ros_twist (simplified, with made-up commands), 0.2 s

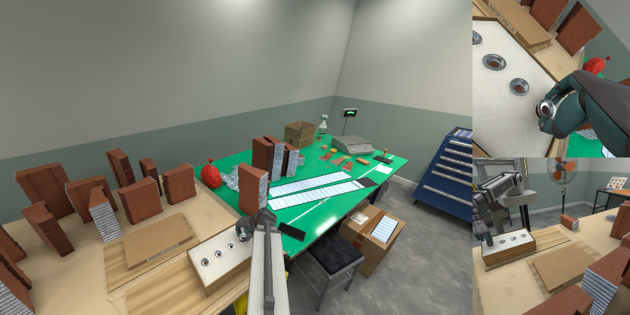R 454 -368 106, 2 1 -100, 100 2 2, 35, tips 15 20 122, 24 70 123, 6 69 123, -8 29 64, -17 31 57. Base. Camera 18 106 904, 63 -62 -48, -70 -71 0

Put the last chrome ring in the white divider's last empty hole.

twist: {linear: {x: 0.012, y: -0.004, z: -0.030}, angular: {x: 0.00, y: 0.00, z: 0.00}}
gripper: {position: 0.020}
thumb: {thumb_x: 0.000, thumb_y: 0.000, thumb_z: 0.000}
index: {index_x: 0.000, index_y: 0.000, index_z: 0.000}
middle: {middle_x: 0.000, middle_y: 0.000, middle_z: 0.000}
ring: {ring_x: 0.000, ring_y: 0.000, ring_z: 0.000}
little: {little_x: 0.000, little_y: 0.000, little_z: 0.000}
cmd_vel: {linear: {x: 0.000, y: 0.000}, angular: {z: 0.00}}
